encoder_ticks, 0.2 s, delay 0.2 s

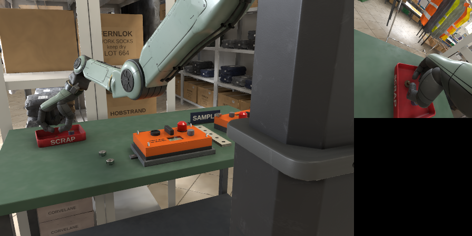R joints -21 46 51 28 -71 -50, 727 359 32, 1 0 -100, 37 93 0, 4, tips 22 40 129, 24 73 131, 8 52 89, -13 48 80. Torso joints 661. Base. Camera -326 281 367, 90 -33 -28, -34 -94 0
1809,2570,2624,2362,1238,1476,4,22,40,129,24,73,131,8,52,89,-13,48,80,661,0,0,2048

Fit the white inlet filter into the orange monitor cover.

1867,2502,2766,2328,1202,1570,3,22,39,128,24,72,130,8,52,89,-14,48,79,661,0,0,2048
